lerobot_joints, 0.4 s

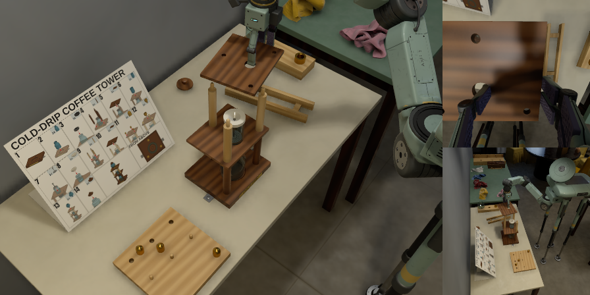R joints 48 122 -70 87 -58 109 38, 693 35 378, 0 -1 -100, 21 -98 1, 75. Torso joints 615. Base. Camera 165 818 1156, 40 -48 -78, -77 -64 0
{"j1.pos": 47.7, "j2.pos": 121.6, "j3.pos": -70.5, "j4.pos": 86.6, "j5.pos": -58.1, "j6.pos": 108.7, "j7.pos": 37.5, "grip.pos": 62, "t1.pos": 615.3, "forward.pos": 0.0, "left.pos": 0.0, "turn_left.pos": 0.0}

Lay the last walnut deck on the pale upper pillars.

{"j1.pos": 40.3, "j2.pos": 119.6, "j3.pos": -68.6, "j4.pos": 92.1, "j5.pos": -57.8, "j6.pos": 107.4, "j7.pos": 61.8, "grip.pos": 51, "t1.pos": 614.9, "forward.pos": 0.1, "left.pos": 0.0, "turn_left.pos": 0.0}
